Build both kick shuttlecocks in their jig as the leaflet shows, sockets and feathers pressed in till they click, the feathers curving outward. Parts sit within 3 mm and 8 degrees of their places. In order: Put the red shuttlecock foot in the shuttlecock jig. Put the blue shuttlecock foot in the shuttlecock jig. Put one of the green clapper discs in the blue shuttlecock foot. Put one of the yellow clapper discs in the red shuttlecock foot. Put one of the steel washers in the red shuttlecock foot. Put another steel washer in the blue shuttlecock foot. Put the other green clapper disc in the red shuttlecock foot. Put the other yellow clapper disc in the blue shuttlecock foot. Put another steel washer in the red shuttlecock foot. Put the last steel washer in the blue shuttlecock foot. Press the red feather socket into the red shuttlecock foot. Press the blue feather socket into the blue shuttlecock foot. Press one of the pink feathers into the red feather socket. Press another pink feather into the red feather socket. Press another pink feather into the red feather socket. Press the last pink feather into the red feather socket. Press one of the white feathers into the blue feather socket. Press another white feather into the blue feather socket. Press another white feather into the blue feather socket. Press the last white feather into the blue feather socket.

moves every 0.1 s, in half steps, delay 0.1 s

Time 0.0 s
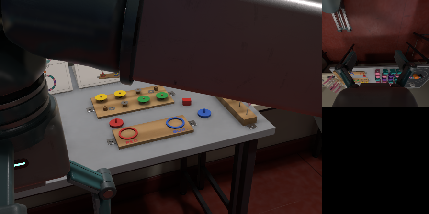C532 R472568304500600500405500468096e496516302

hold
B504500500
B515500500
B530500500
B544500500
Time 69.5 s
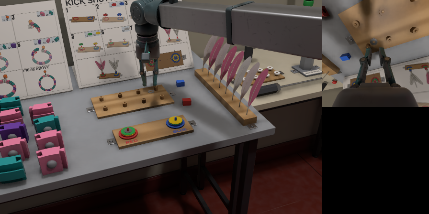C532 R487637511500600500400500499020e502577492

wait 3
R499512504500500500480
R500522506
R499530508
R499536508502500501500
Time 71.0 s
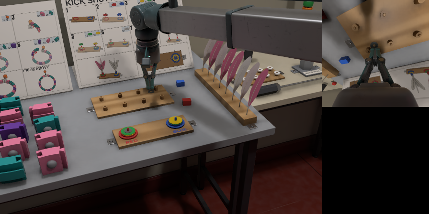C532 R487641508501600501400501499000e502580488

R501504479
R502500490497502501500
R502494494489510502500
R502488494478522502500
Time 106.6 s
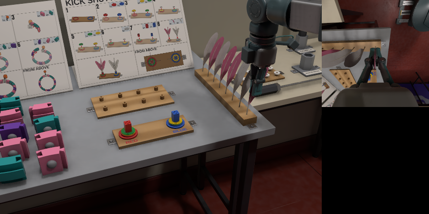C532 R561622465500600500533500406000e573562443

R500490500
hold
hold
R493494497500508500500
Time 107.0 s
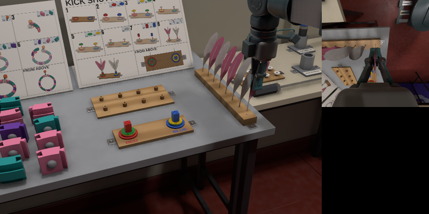C532 R561618465500600500533500406000e573559443

R481486495500520500500
R450480490500548500500
R423478484500576500500
R395480478501604498500
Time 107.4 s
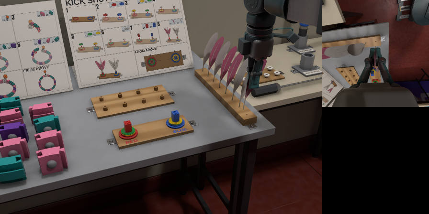C532 R555616464500600500513500401000e567557442

R377482474499620497500
R367486472498630499500
R364486471498634499500
R364488471498636499500
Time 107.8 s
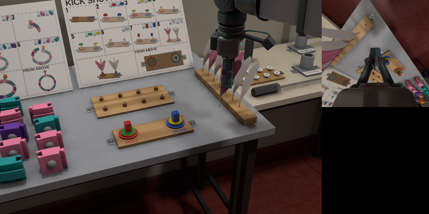C532 R535613460501600499448500414000e550555440

R364488469498636499500
R364488471498636499500
R364490471499636502500
R362492470499636502500
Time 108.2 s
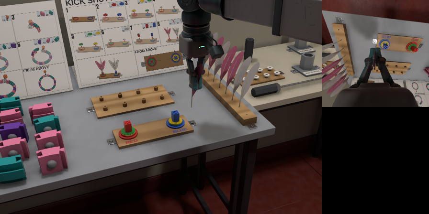C532 R514611455501600498404500471000e530553438

R362494470499636502500
R362494470497636501500
R364496471497636501500
R364496471497636501500
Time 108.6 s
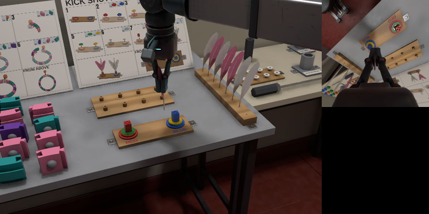C532 R492610450499600497410500543000e511553436

R367498472499632502500
R386504475499614502500
R410512479499590502500
R443518487499558502500
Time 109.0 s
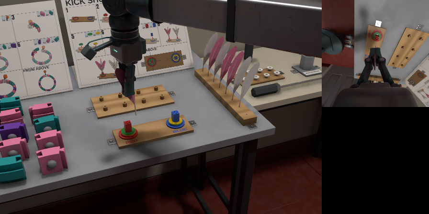C532 R475610447497600498450500586000e498552433

R470518493499532502500
R488512498
hold
hold
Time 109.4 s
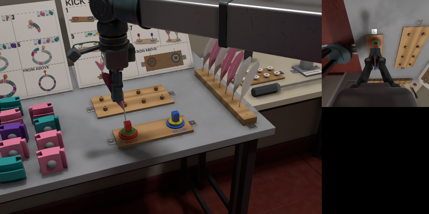C532 R469613445496600499467500595000e492555432

hold
R499504502500502500500
R499506502
R499510502
R499514502
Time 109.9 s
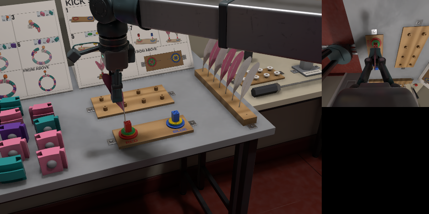C532 R469614446496600499468500595000e492556432

R500520500
R500526500
R500524500
R500520500
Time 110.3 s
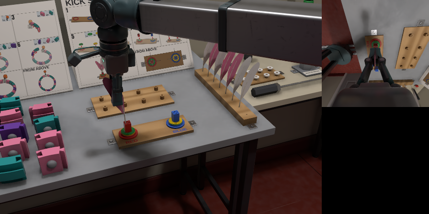C532 R469617446496600499468500595000e491559432

R500512500
hold
R500506500
R500500500
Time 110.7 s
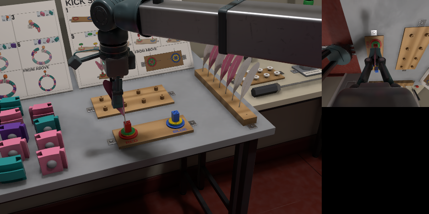C532 R469618446496600499468500595000e491559432

hold
R500500500
hold
hold
R500500500500498500511
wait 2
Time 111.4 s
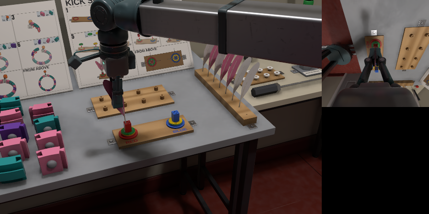C532 R469618446496600499468500595011e491559432

R500500500500500500500
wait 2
R506500502
R517500506
R539500515
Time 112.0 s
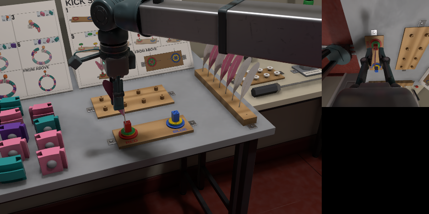C532 R469618446496600499468500595017e492559432

R565498526
R589498542
R609496558501500498500
R620494572
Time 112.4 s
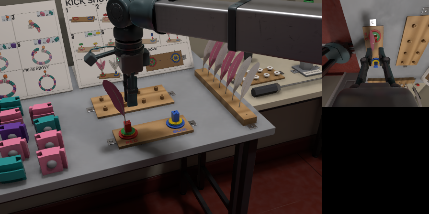C532 R482617451496600499468500595017e503559436

R628492582
R630492587501500498500
R631494589501500496500
R631502589
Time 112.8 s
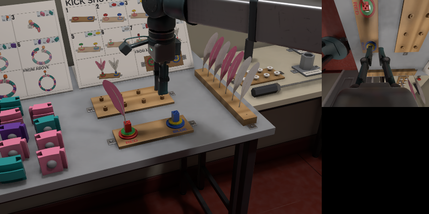C532 R502616465497600499468500595017e521558447

R631512589501500496500
R631522589
R631528589501500496500
R629530589
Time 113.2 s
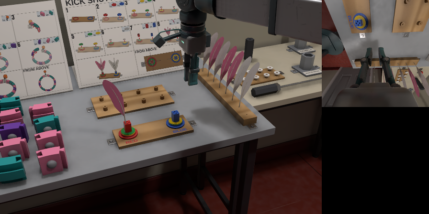C532 R523619479498600499468500595017e538560459

R628530586
R621526575
R610522560
R589516542501500498500
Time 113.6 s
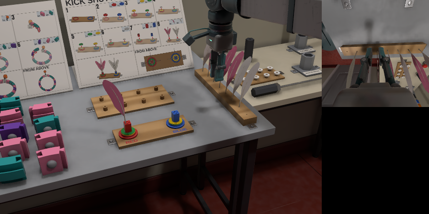C532 R542623491499600499468500595017e555564470

R562510527
R539504515
hold
R509500503
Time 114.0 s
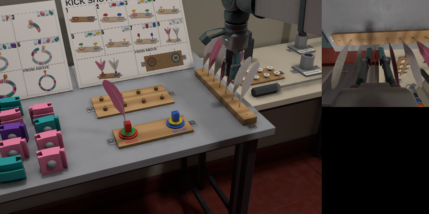C532 R550624495500600500468500595017e562565473

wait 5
R498500499
hold
hold
R500498500500500500483
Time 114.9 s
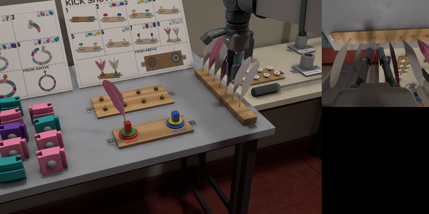C532 R551624495500600500468500595017e562565473

hold
hold
R500500500
hold
hold
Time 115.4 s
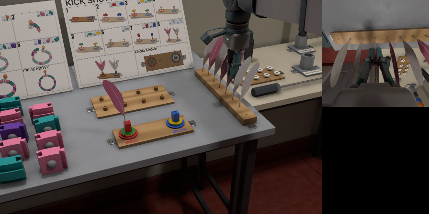C532 R551624495500600500468500595001e562564473

hold
hold
R500488500
R500466500
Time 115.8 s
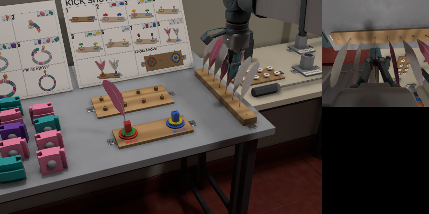C532 R551624495500600500468500595000e562564473

R500456500
R500464500
hold
hold
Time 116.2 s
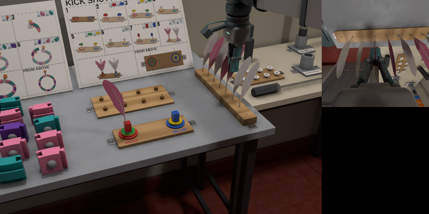C532 R551619495500600500468500595000e562559473

hold
hold
R489494496500498500500
R476488489500494500500
